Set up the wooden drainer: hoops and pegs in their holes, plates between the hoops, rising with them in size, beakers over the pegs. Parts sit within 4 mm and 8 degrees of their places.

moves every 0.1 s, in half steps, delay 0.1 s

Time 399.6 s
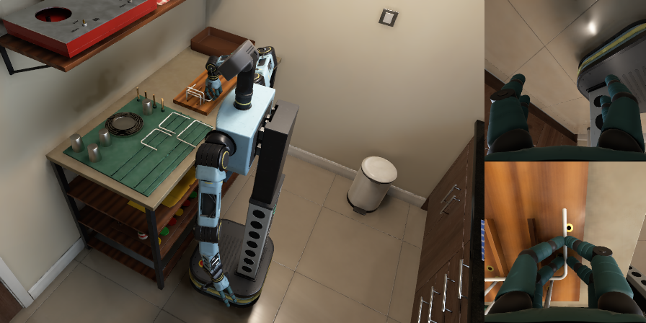C546 R487809677505599511590500457000t518493631i519506631m481509632r481491632e550724646 L519910435531595495456519587112t519566631i519434631m481434631r481566631e495782435

R513498527t500504498i500494497m500490496r500509496
R514498529t500508496i500487493m500484492r500516492
R517500530t500510495i500484491m500480490r500520490
R517500530
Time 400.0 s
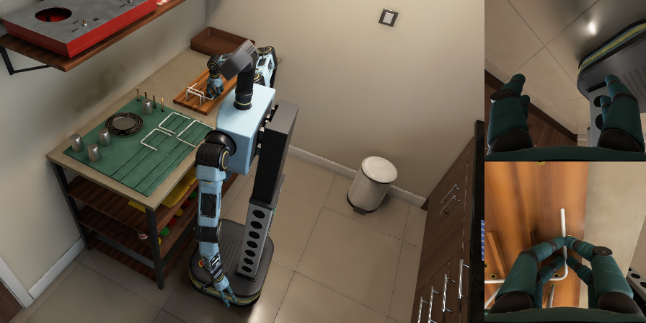C546 R489808682505599510590500457000t518494630i519505630m481508631r481491631e550724646 L519910435531595495456519587112t519566631i519434631m481434631r481566631e495782435

R516498528
R513498527
R511498521
R507500517
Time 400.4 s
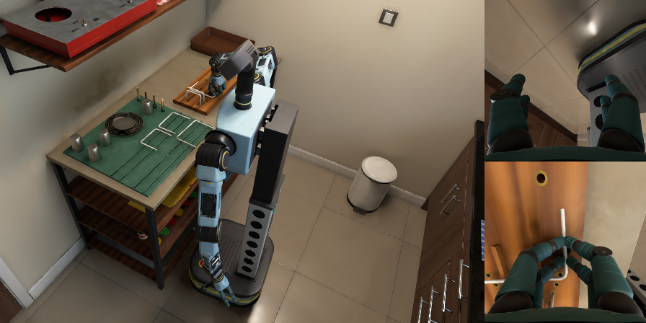C546 R492808687505599510590500457000t518494630i519505630m481508631r481492631e550724646 L519910435531595495456519587112t519566631i519434631m481434631r481566631e495782435

R505500511
hold
hold
hold
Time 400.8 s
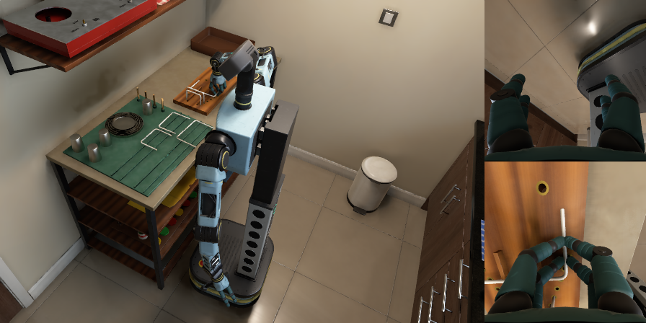C546 R492809688505599511590500457000t518494630i519505630m481508631r481492631e550724646 L519910435531595495456519587112t519566631i519434631m481434631r481566631e495782435

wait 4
Rt500508496i500487493m500483491r500517492
Rt500501499i500496497m500492496r500508496
Rt500494500i500506500m500503499r500497499
Rt500492501i500510501m500506500r500494500
Rm500506500r500494500
R501498497
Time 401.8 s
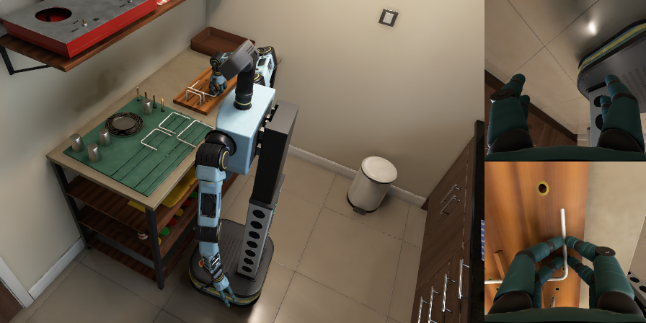C546 R492809688505599511590500457008t518487630i519511630m481512631r481488631e550724646 L519910435531595495456519587112t519566631i519434631m481434631r481566631e495782435

Rm500502500r500498500
hold
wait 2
R502482499
R500454500
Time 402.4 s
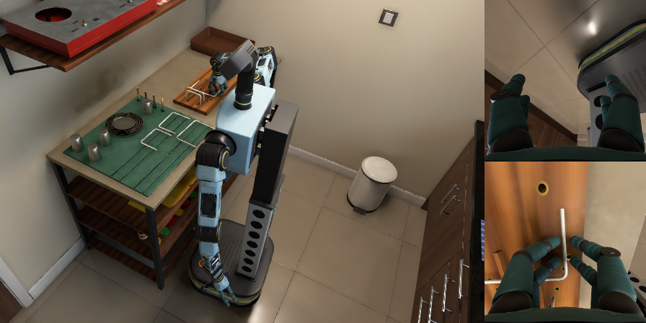C546 R492809688505599511590500457013t518485631i519515631m481515631r481485631e550724646 L519910435531595495456519587112t519566631i519434631m481434631r481566631e495782435

R497436499500494500500
R494434496500484500500
R487448495497472499500
R481466497497462499500
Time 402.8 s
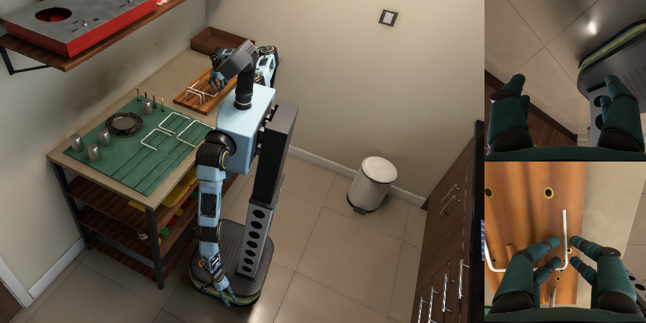C546 R492799688504599511592500462013t518485631i519515631m481515631r481485631e553723645 L519910435531595495456519587112t519566631i519434631m481434631r481566631e495782435

R479482496496456500500
R476488495496454500500
R476490495496452500500
R476490495497452499500
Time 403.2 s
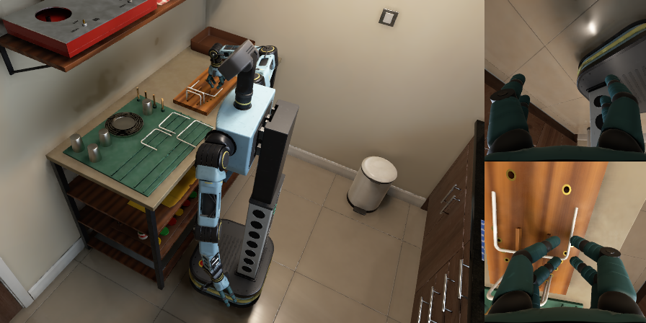C546 R488796687502600509599499485013t518485631i519515631m481515631r481485631e551723646 L519910435531595495456519587112t519566631i519434631m481434631r481566631e495782435

R476490495497452499500
R476490495496452500500
R476492495496452500500
R476492495496452500500
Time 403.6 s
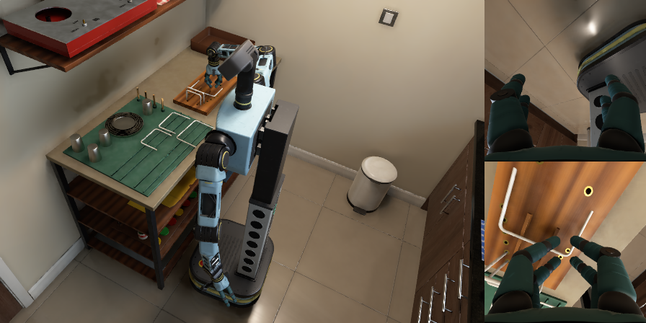C546 R484794687501600507599499513013t518485631i519515631m481515631r481485631e549724646 L519910435531595495456519587112t519566631i519434631m481434631r481566631e495782435

R476492495496452500500
R479490496496454502500
R476490495496454502500
R476490495496452502500
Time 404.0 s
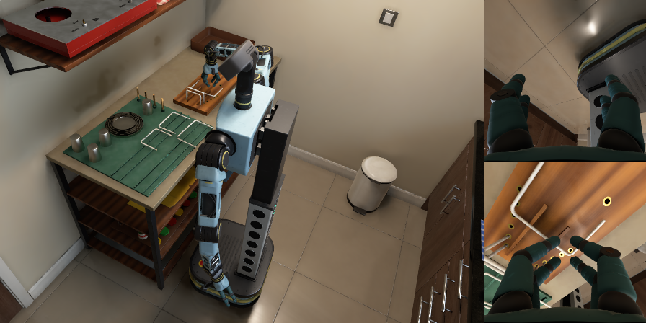C546 R479793686499600504591500543013t518485631i519515631m481515631r481485631e546724647 L519910435531595495456519587112t519566631i519434631m481434631r481566631e495782435

R476490495497452499500
R476490495497452499500
R477490496497452499500
R476490495496452500500
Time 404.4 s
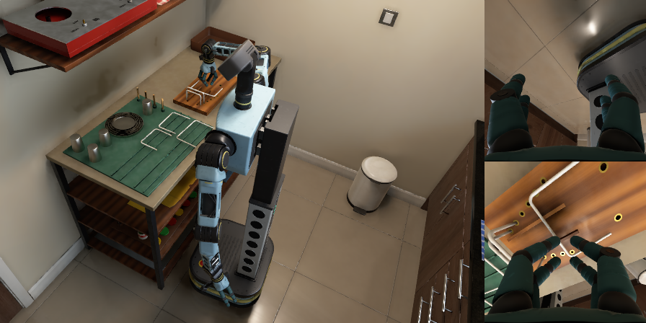C546 R476792686498600502578500563013t518485631i519515631m481515631r481485631e542725647 L519910435531595495456519587112t519566631i519434631m481434631r481566631e495782435

R476490495496452500500
R478492494496452500500
R478492494496454500500
R478496494496456502500
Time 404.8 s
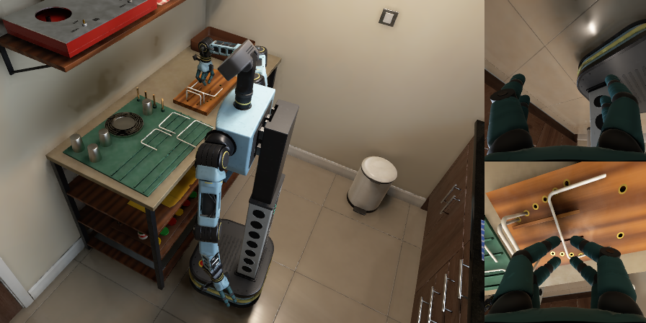C546 R471791685498600499554502584013t518485631i519515631m481515631r481485631e538726648 L519910435531595495456519587112t519566631i519434631m481434631r481566631e495782435

R481510497498464501500
R488532496500474500500
R495546498500486500500
R499548498e487506501
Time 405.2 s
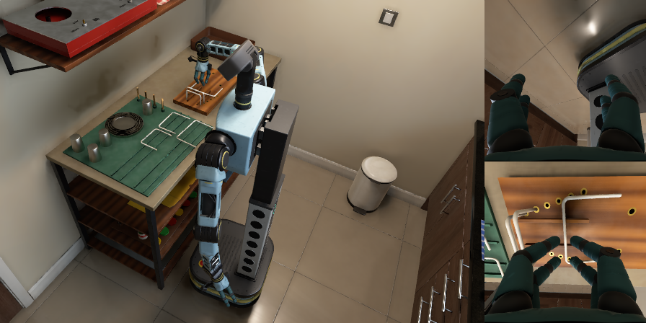C546 R469794685499600497540503592013t518485631i519515631m481515631r481485631e534728648 L519910435531595495456519587112t519566631i519434631m481434631r481566631e495782435

R501536497500498500500
hold
R501506497
hold
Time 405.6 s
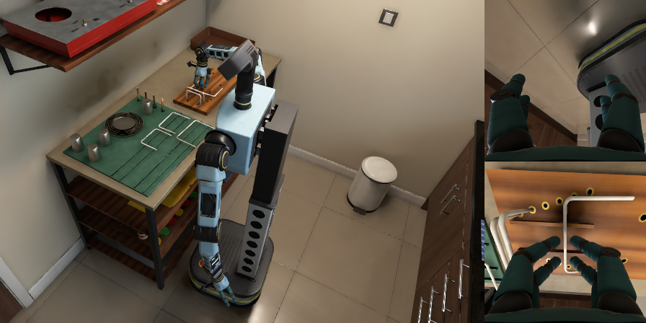C546 R469799685499600497538503592013t518485631i519515631m481515631r481485631e533728648 L519910435531595495456519587112t519566631i519434631m481434631r481566631e495782435

hold
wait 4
R502512499
R502528499
R504540498
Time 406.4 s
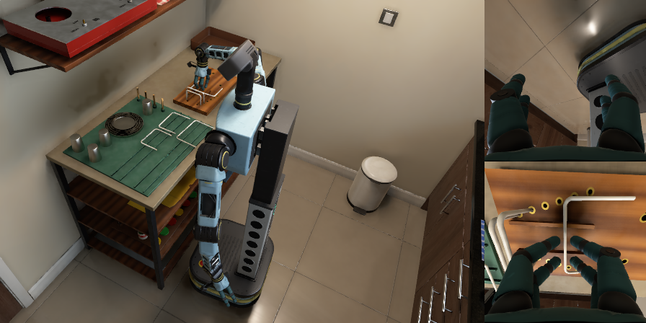C546 R469801685499600497538503592013t518485631i519515631m481515631r481485631e533728648 L519910435531595495456519587112t519566631i519434631m481434631r481566631e495782435

R501540497
R501532497
R501522497
R501512497
